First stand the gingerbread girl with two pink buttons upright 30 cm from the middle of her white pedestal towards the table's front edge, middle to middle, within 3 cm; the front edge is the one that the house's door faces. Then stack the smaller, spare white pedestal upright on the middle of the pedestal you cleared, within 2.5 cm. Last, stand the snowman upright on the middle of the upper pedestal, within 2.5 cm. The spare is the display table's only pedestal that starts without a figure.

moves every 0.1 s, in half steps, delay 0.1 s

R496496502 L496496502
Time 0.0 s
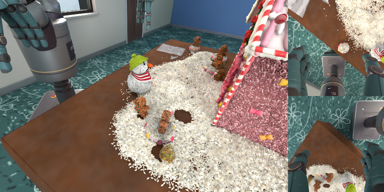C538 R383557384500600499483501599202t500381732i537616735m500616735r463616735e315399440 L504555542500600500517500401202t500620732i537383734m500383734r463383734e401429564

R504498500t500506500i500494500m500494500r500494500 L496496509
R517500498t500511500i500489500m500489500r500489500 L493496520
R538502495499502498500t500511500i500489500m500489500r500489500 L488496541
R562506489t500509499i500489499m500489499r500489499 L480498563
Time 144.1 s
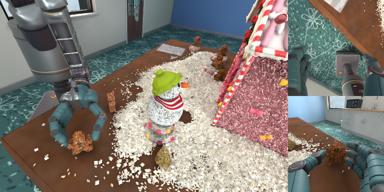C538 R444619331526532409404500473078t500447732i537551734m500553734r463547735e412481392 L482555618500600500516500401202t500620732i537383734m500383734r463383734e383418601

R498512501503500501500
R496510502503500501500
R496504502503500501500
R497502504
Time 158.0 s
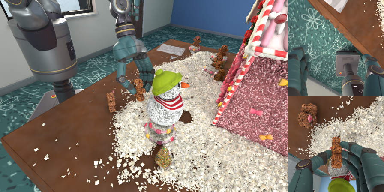C538 R500602390525591466580501560028t500471731i537527734m500528734r463527734e420434450 L482555618500600500516500401202t500620732i537383734m500383734r463383734e383417601

R514570479 L497496499
R507548485
R501530490
R498512496
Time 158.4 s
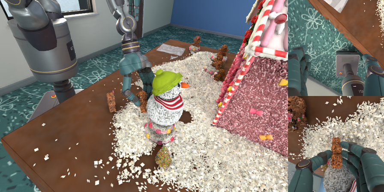C538 R503616386525591466579501561028t500471731i537527734m500528734r463527734e428444449 L482555618500600500517500401202t500620732i537383734m500383734r463383734e383417601

R496502497
Rt500503500i500498499m500497499 L496498502
hold
hold
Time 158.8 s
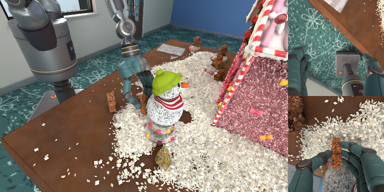C538 R503618386526591467579500561029t500471731i537527734m500528734r463527734e428445449 L482555618500600500516500401202t500620732i537383734m500383734r463383734e383417601

hold
hold
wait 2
R500500500
R501506497
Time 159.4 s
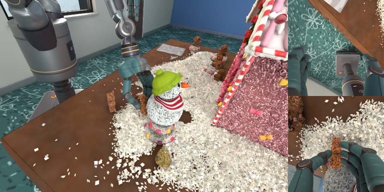C538 R503618386526591467579500561029t500471732i537526734m500528734r463526734e428445449 L482555618500600500516500401202t500620732i537383734m500383734r463383734e383417601

R501510497
R502510499
R501506502
R496502502
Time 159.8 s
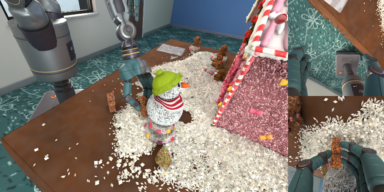C538 R504621385526591467579500561029t500471732i537526734m500528734r463526734e430448448 L482555618500600500517500401202t500620732i537383734m500383734r463383734e383417601

R496500502
R498502501r500498500
R498500501t500501500i500499500m500499500r500499500
Rt500499500i500501500m500501500r500501500
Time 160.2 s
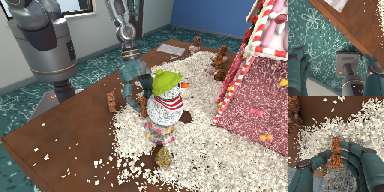C538 R504622385526591467579500561028t500471732i537526733m500527734r463527735e431448449 L482555618500600500517500401202t500620732i537383734m500383734r463383734e383417601

Rt500498500i500502500m500502500r500501500
Rt500498500i500503500m500503500r500502500
Rt500497500i500503501m500503500r500503500
Rt500494500i500507501m500506500r500506500
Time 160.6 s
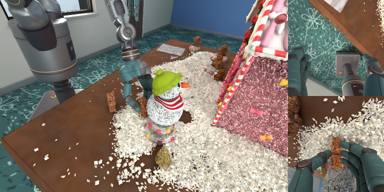C538 R504622385526591467579500561033t500469732i537528733m500530734r463528735e431448449 L482555618500600500516500401202t500620732i537383734m500383734r463383734e383417601

Rt500489500i500513501m500511500r500511500
Rt500486500i500515501m500514501r500514500
Ri500511500m500510500
Rt500493500
